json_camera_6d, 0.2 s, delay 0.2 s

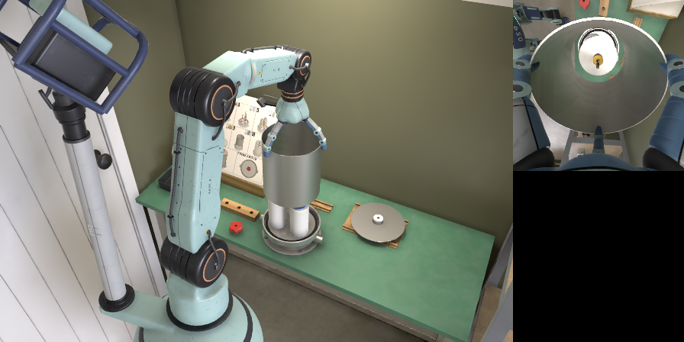R 102 -85 1331, 4 76 65, 79 -42 44, 142, tips 0 -92 139, 81 47 138, -81 47 139. Base. Camera 1203, -5 -75 -65
{"arm": {"position": [0.102, -0.085, 1.331], "rotation": [-0.608, -0.497, 0.619, 0.792, -0.424, 0.439], "gripper": 0.142, "thumb": [0.000, -0.092, 0.139], "index": [0.081, 0.047, 0.138], "middle": [-0.081, 0.047, 0.139]}, "base": [0.000, 0.000, 0.000]}

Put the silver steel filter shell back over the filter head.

{"arm": {"position": [0.103, -0.046, 1.365], "rotation": [-0.608, -0.497, 0.618, 0.792, -0.424, 0.438], "gripper": 0.142, "thumb": [0.000, -0.055, 0.149], "index": [0.030, 0.018, 0.148], "middle": [-0.030, 0.018, 0.148]}, "base": [0.000, 0.000, 0.000]}
